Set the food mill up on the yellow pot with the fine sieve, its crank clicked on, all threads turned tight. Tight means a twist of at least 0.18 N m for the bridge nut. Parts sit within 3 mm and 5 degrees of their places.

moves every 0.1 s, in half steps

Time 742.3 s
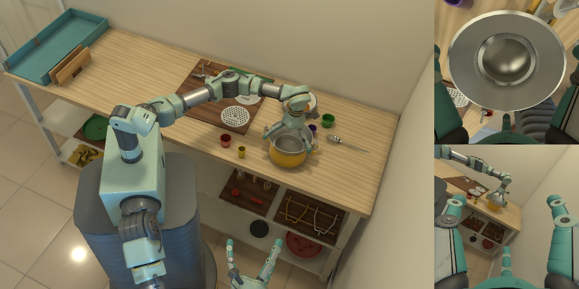C552 R523757360531510595595504469142t500418647i571541647m429541647e464808306 L571826517498600500559501419142t500608628i595446629m407446630e507775544

Lm497498497
hold
hold
Li501499499
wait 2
L496480501t500491507i491505506m508505506
L496462501t500488510i488507508m511507508
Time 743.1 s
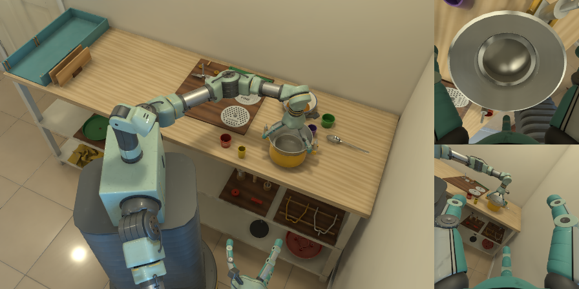C552 R523757360531510595595504469142t500418647i571541647m429541647e464808306 L571826517498600500559501420142t500607628i594446630m406446630e507775544

L497438503500500496500t500488510i489507509m511507509
L496428506499500487500t500489509i490506508m510506507
L495434515500500472500t500489508i490506508m511506508
L492448524503500456500t500488507i488506508m512506508
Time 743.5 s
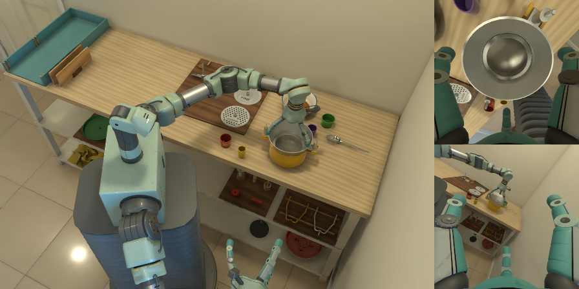C552 R523757360531510595595504469142t500418647i571541647m429541647e464808306 L571816518504600500559498419142t500592641i580454640m420454640e505770546

L489460534502498439500t500489505i489506506m510505506
L489462543504498426500t500491503i490506504m509506504
L487450550505498417500t500494502i491505502m509506502e403556595
L486436559508498414500t500496501i489507501m511507501e395556589
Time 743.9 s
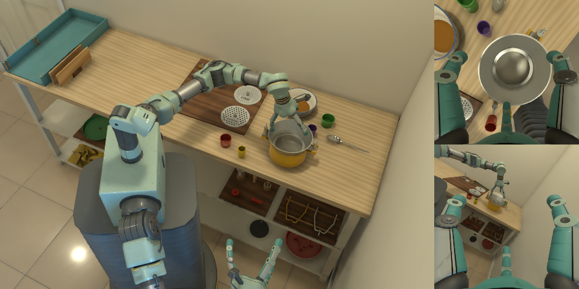C552 R523757360531510595595504469142t500418647i571541647m429541647e464808306 L571810524538592503556479420141t500580646i567461647m432461646e493776561

L483418573511498417500t500496500i490506500m511506500
L479408591515496421500t500494500i491505500m510506500
L471414616516494436500t500490500i491505500m510505500
L465434633519492450500t500490500i490505500m510506500
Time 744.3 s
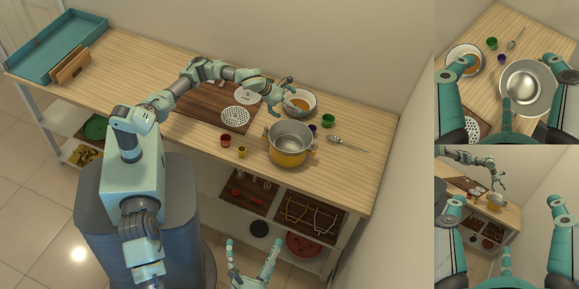C552 R523757360531510595595503469142t500418647i571541647m429541647e464808306 L569797537574567510545463419117t500572647i556468647m445468647e475781574

L458464647520490469500t500491500i490505500m510506500
L452490653519488482500t500492500i490506500m510506500
L443514654517486494500t500492500i490506500m510506500
L436530651517486500500t500491500i490506500m510506500
